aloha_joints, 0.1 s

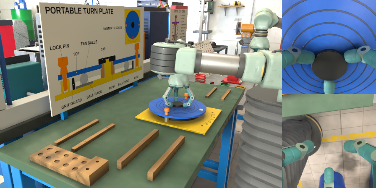R joints 115 68 -91 129 -114 127 -50, 342 -320 170, 0 0 -100, -38 -92 0, 54, tips 0 -35 147, 30 17 147, -30 17 147. L joints 95 38 -95 107 -120 104 -9, 478 166 45, 0 0 -100, 70 -72 0, 49, tips 0 33 136, 28 -16 133, -28 -16 133. Torso joints 290. Base. Camera -113 993 424, 67 -68 -31, -71 -70 1
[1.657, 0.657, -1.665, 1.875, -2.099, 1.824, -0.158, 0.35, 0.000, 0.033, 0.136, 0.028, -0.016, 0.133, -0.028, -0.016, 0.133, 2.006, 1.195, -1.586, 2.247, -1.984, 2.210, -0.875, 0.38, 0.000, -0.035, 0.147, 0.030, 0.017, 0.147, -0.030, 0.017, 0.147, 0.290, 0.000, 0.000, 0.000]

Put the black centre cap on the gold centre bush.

[1.653, 0.657, -1.666, 1.872, -2.101, 1.821, -0.157, 0.33, 0.000, 0.033, 0.136, 0.027, -0.016, 0.134, -0.027, -0.016, 0.134, 2.005, 1.194, -1.587, 2.245, -1.984, 2.210, -0.876, 0.38, 0.000, -0.035, 0.147, 0.031, 0.017, 0.147, -0.030, 0.017, 0.147, 0.290, 0.000, 0.000, -0.001]
